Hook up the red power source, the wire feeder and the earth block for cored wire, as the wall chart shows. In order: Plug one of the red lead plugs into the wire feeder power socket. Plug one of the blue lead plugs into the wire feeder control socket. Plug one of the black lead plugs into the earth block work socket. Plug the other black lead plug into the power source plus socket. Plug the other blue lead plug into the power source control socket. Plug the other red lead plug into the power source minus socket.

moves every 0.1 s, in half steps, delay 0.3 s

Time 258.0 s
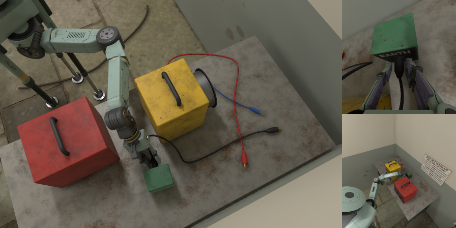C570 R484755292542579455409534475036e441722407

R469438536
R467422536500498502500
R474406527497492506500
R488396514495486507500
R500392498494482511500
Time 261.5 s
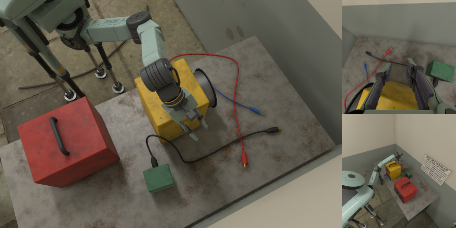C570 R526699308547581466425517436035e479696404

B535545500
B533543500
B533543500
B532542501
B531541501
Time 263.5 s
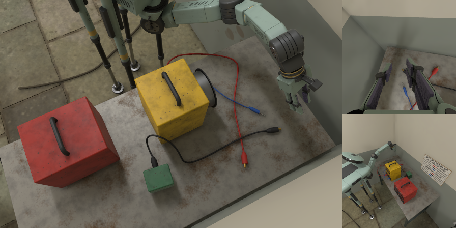C570 R610699329548581466425517436035e561696424

R495550495495476509500
R491558493493470509500
R491566493493468509500
R491572495493464509500
R489574494493462507500
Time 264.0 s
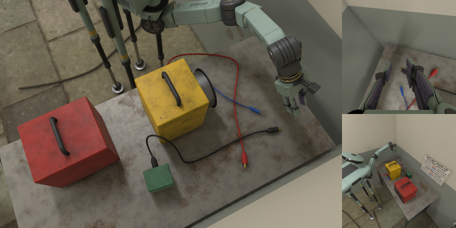C570 R609705328547582469431512428035e562699424

R489572494495464503500
R489570494496464501500
R489568494496462501500
R489566494496462501500
R491564495498464500500
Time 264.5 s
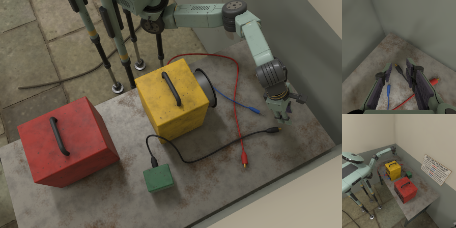C570 R606723327551584479457504410035e565706423

R491562495498464500500
R491556495500464500500
R492548497500468500500
R494538497500476498500
R496526499500484498500
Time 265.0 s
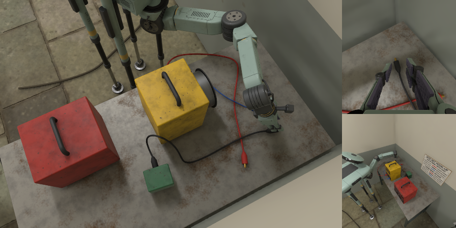C570 R604741325555583495490500400035e565712416

R496518499500490500500
R498510500500494500500
hold
hold
hold
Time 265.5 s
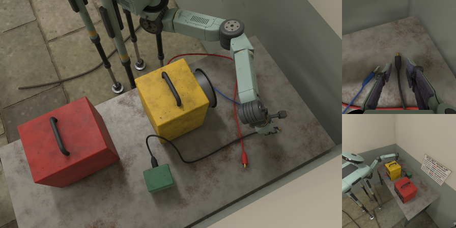C570 R602750325556583506511500401035e563716409

R512508504500498500504e504514503
R522522505e506520503
R529540508500496502500
R529550508500496500500
R520548505498496500500
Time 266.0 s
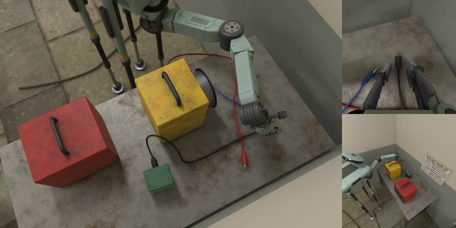C570 R603752325556583507513500401039e563717409

R506542501
R500528500500500500500
R500516500
R500508500
hold
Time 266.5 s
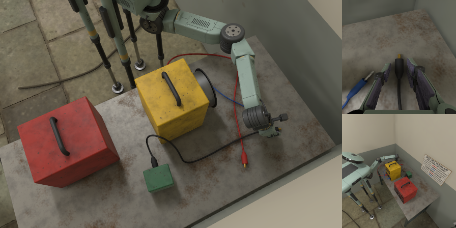C570 R608763326555583508515500401039e565723410

hold
hold
hold
R500500500500500500460
hold
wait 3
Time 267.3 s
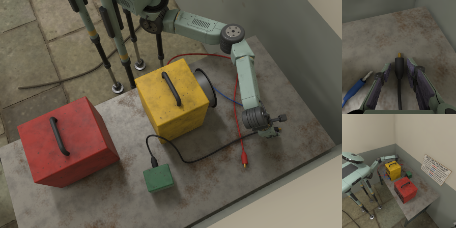C570 R608765326555583508515500401039e565724410

hold
hold
hold
R500488500
R500468500
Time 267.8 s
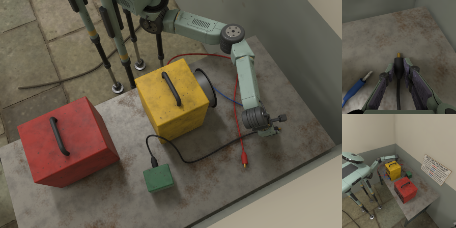C570 R608765326555583508515500401023e565724410

R496442497500502500500
R490420497500504500500
R481408491500512500500
R468406485500522498500
R454410479500530498500
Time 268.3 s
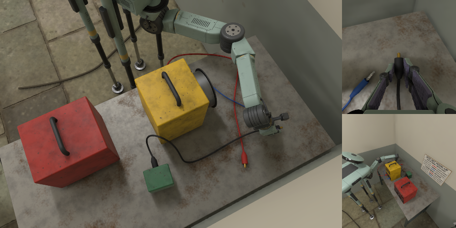C570 R608759326555583508515500401022e564721410

R447414476500534498500
R445422476500536500500
R443424474500536500500
R441426474500536500500
R437430473500536500500
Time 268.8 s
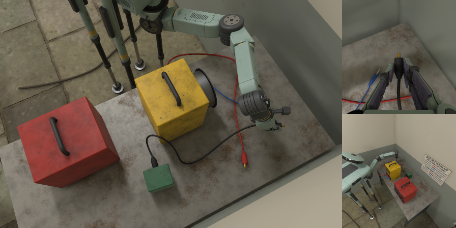C570 R599735322556582496494500400022e561709411

R435434475500536498500
R431436474498536500500
R427440474498536500500
R425446473500536500500e484486486
R419450473500536500500
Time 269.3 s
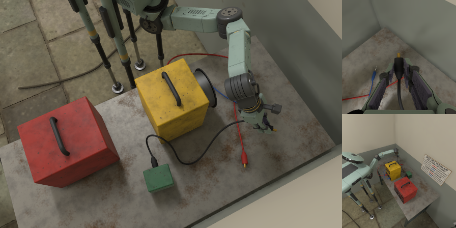C570 R582716315553582478461500408022e558700411

R417452472500536500500
R413452474498536500500
R411454473498536500500
R415460474500534500500
R421462475500532500500
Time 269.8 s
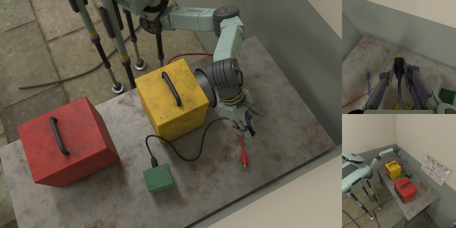C570 R562701308543582461433500426022e553695408

R434466481498526500500
R448472485498522500500
R467484489500514500500
R485494494
R498498500500502500500
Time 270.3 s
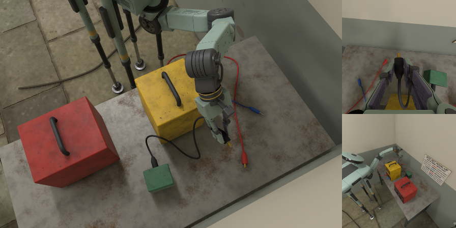C570 R540690301530581450414500448022e547691403

hold
hold
hold
hold
R500502500
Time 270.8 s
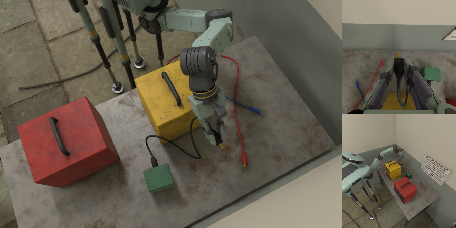C570 R536688300527581448411500454022e545690401

hold
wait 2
B498499500
B491494500
B480488499
B469481499
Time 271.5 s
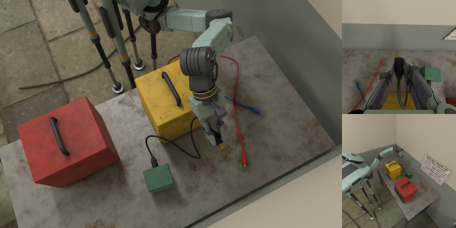C570 R536688300527581448411500454022e545690401

B461475499
B455470499
B449467498
B445466498
B445466498
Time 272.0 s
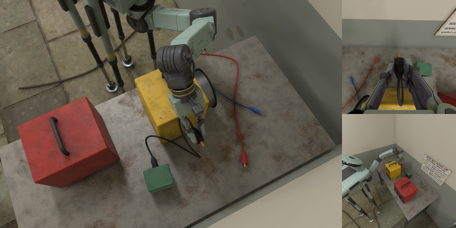C570 R519688301527581448411500454022e531690403

B445465499
B448466499
B453470498
B460475498
B468480499
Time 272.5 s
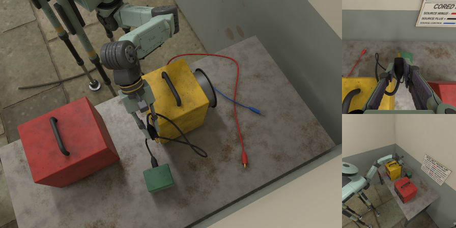C570 R484688305526581448411500455022e498690406

B479487500
B489493500
R502502500500500502500
R504502499
hold
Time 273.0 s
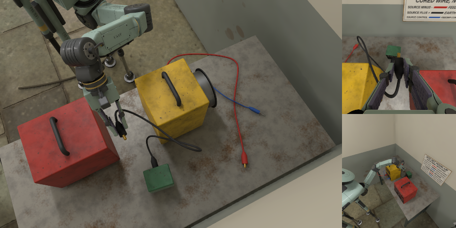C570 R462688307527581447411500455022e474690408

hold
hold
R489506521
R478512543
R467516566502502500500
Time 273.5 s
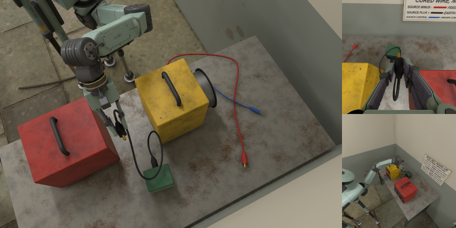C570 R463688307526581447410499455022e474690408

R456520581504502503500
R451524590506502503500
R449526594506502503500e529512538
R446526595506504503500e526514534
R444528597e522510533
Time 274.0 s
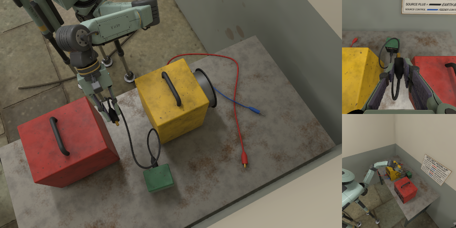C570 R454692322525581447410500456022e480691416

R445530593506502503500e516506529
R439536590e513506522
R434544584e506504513
R430550571506500501500e500498502
R425558558e493494489
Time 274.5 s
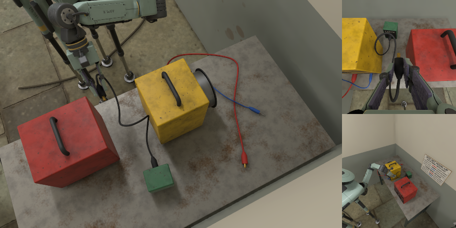C570 R440700347523582448409499458022e486694426

R419566543
R418574525502498502500
R418578511
R417582499502498502500e459482444
R420580493e453490433
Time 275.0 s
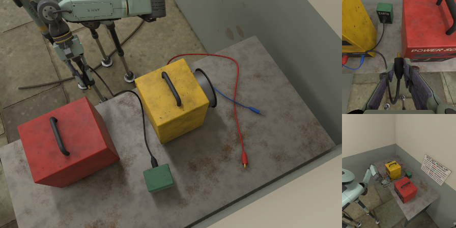C570 R420715362523583450409500458022e486693426

R424582483500498502500e450514412
R429582472500498502500e446524410
R437580457e449526420
R451572447498500500500e458548423
R465560447e469552435
